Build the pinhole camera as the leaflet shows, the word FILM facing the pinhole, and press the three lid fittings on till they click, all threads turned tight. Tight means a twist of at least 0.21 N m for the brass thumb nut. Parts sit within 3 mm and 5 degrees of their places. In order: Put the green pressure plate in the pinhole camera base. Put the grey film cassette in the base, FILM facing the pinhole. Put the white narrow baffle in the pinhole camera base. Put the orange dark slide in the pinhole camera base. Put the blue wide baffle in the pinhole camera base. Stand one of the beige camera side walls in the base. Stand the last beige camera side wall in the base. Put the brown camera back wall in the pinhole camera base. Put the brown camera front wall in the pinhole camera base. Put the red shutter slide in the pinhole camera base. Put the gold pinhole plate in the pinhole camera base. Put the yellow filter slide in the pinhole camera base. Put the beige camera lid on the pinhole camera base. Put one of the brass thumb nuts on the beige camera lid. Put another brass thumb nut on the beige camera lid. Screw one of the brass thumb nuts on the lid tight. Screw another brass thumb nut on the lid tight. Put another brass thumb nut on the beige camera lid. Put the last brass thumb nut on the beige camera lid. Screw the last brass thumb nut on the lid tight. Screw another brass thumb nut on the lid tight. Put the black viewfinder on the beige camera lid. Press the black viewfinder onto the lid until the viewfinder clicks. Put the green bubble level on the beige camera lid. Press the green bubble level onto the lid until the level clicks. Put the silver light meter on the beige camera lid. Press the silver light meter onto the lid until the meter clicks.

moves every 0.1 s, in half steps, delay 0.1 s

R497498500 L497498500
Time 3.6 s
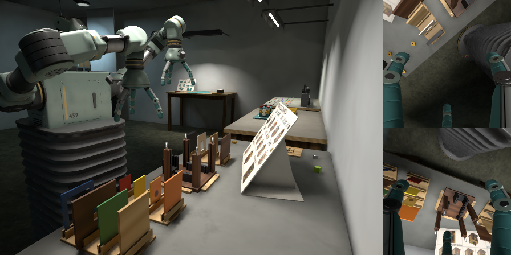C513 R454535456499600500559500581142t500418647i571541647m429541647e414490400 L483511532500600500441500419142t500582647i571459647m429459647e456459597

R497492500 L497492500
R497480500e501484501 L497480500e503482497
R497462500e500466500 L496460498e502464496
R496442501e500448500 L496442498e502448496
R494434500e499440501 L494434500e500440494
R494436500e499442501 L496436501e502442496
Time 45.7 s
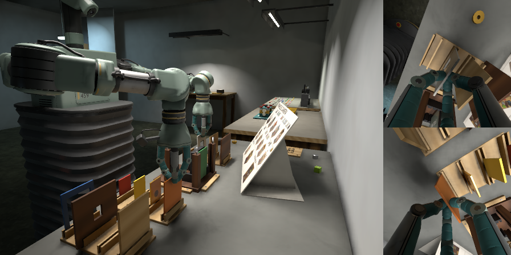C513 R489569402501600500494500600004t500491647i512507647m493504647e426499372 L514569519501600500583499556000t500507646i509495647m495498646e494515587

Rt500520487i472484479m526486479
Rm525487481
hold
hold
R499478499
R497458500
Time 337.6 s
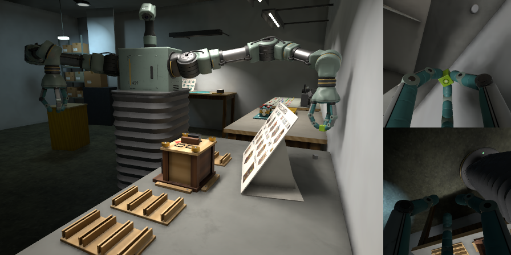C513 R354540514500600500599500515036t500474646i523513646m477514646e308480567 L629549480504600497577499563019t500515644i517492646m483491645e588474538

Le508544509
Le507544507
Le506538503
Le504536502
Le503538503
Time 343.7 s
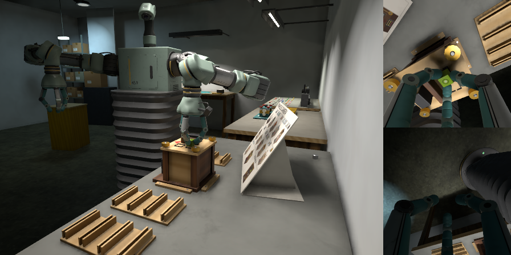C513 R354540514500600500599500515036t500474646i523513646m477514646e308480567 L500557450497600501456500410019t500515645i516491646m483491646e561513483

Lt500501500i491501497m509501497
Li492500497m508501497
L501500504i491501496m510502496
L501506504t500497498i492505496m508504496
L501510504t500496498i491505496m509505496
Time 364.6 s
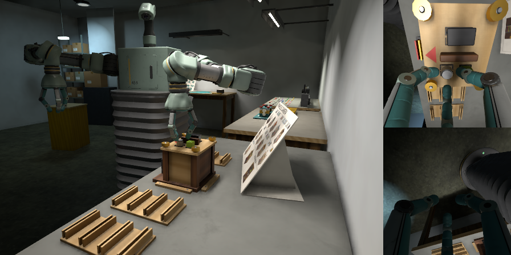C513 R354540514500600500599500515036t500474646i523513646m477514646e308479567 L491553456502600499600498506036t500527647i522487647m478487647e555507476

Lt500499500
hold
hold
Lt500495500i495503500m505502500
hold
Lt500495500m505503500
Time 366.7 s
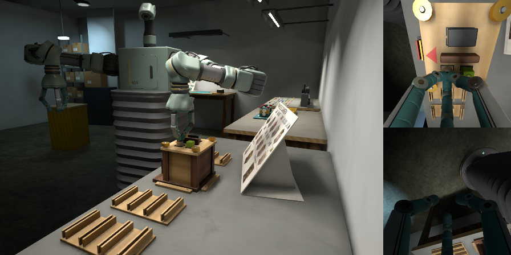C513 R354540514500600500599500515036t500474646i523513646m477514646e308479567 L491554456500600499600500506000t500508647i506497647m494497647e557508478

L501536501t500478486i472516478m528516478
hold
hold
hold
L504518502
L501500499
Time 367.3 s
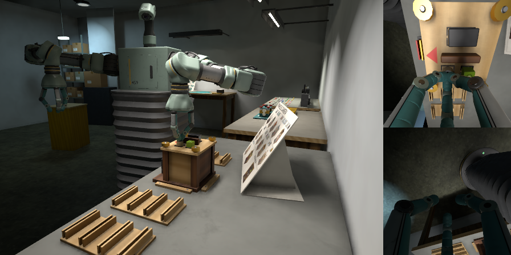C513 R354540515500600500599500515036t500474646i523513646m477514646e308480567 L491555456499600499600501506000t500507646i506498646m495498646e557509478

L492472491503502500500
L478440477500504500500t500480487i474514479m526515479
L456410456500506500500t500489492i484509487m516509487
L436398437499506499500t500509499i504497497m495497497
L423400424500508500500t500522500i519488500m481488500e406422432
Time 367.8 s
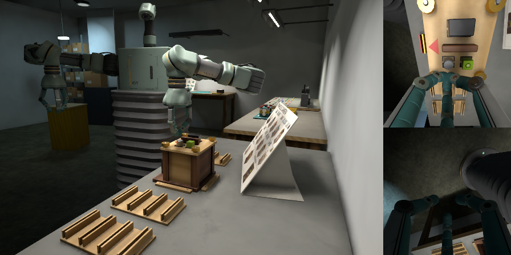C513 R354540514500600500599500515036t500474646i523513646m477514646e308480567 L489550453500600500600500505000t500507646i505498647m495498647e552505474

L422408422t500522501i520487501m479487501
L440426436499506501500
L459448456
L480470478m497498500
hold
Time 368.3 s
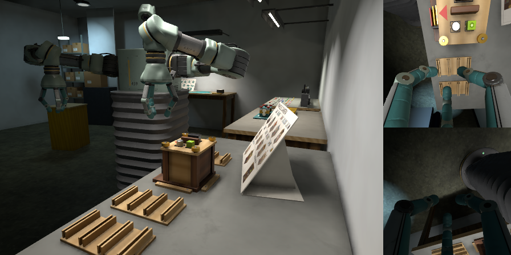C513 R354540514500600500599500515036t500474646i523513646m477514646e308480567 L473530437500600501600500500043t500530646i525485646m474485647e536491463

hold
hold
hold
hold
hold
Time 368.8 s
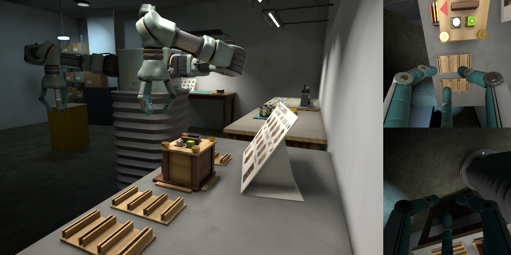C513 R354540514500600500599500515036t500474646i523513646m477514646e308480567 L472529436500600500600500500045t500530646i526485647m474485646e535490462

hold
L503498503
hold
hold
hold
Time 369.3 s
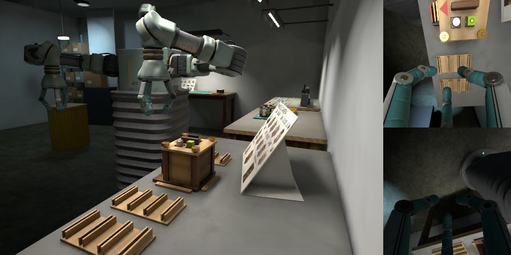C513 R354540514500600500599500515036t500474646i523513646m477514646e308480567 L472529436500600500600500500045t500530646i526485647m474485646e535490462

hold
hold
hold
hold
hold
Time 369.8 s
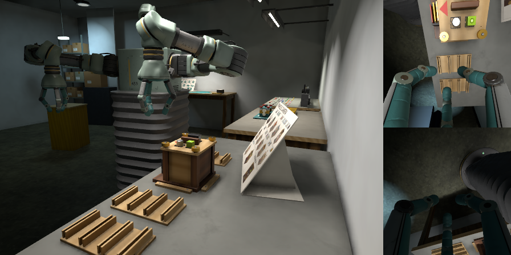C513 R354540514500600500599500515036t500474646i523513646m477514646e308480567 L472529436499600500600501500045t500530646i526485647m474485646e535490462

done
